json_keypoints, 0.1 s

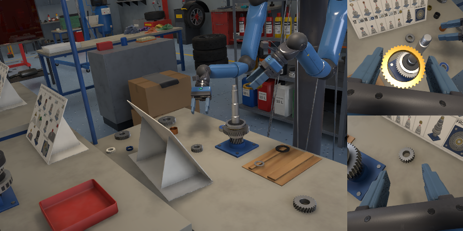R 648 -197 144, 66 39 -64, 50 -86 0, 57. L 625 77 312, 51 -57 -64, -75 -66 0, 74. Base. Camera 1689 749 695, -63 -68 -37, -70 70 -11
{"right": {"points": [568.8, -243.3, 221.8, 628.7, -163.7, 144.6, 667.4, -230.3, 144.4]}, "left": {"points": [563.7, 146.1, 389.5, 589.4, 46.1, 312.2, 660.0, 108.6, 312.4]}, "base": [0.0, 0.0, 0.000]}

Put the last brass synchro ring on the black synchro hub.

{"right": {"points": [568.8, -243.2, 221.9, 628.7, -163.6, 144.7, 667.4, -230.1, 144.5]}, "left": {"points": [574.3, 101.2, 402.2, 602.2, 4.5, 324.7, 665.5, 58.4, 324.8]}, "base": [0.0, -0.1, 0.000]}
